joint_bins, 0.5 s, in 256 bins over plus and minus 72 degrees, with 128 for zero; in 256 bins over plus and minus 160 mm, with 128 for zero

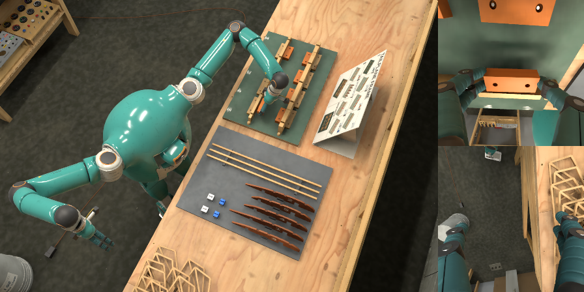R joints 101 131 -57 118 125 -111 10, 225 -455 236, 4 3 -100, 98 18 5, 126, tips 0 -75 146, 12 74 147, -12 74 147. L joints 90 118 -82 116 -65 93 -56, 268 467 66, -24 -8 -97, 31 -95 0, 73, tips 0 46 145, 12 -44 146, -12 -44 146. Torso joints 466. Base. Camera 880 -369 1681, -35 30 -89, 73 68 -6

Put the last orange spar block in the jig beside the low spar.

128 128 128 128 128 128 128 255 128 128 128 128 128 128 128 128 128 125 131 126 134 126 122 127 117 128 128 128 128 128 128 128 128 128 128 128 128 128
